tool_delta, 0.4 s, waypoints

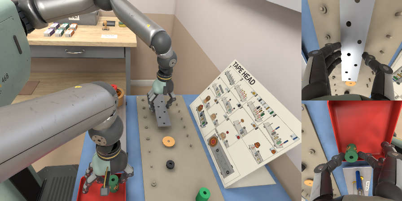R -78 541 273, 0 100 0, -99 0 -11, 31, tips 0 -26 145, 23 78 145, 0 23 146, -23 79 145. L 82 541 633, -1 100 -1, 99 1 12, 51, tips 0 35 145, 23 -33 147, 0 -33 147, -23 -34 147. Base. Camera 583, 4 63 78, 100 -7 0

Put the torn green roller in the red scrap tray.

R501498473500500500513t500494500i500517491m500507500r500517489 L500500499500500500485t500487498i500507499m500507498r500507499 B500500500
